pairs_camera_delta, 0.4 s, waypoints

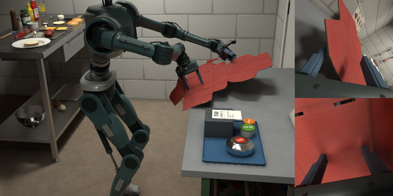R 248 -71 1938, 45 84 30, -88 35 33, 70. L 488 -219 2027, 38 43 -82, -69 -46 -56, 70. Base. Camera 757, -4 -91 -41

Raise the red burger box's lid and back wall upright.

R: position x=+3 y=+6 z=+2 rotation rx=+1.2 ry=-3.0 rz=+6.6 | L: position x=-5 y=+17 z=-25 rotation rx=+0.1 ry=+1.8 rz=+1.6 grip=-16 | base forward=+0 left=+0 turn_left=+0.0
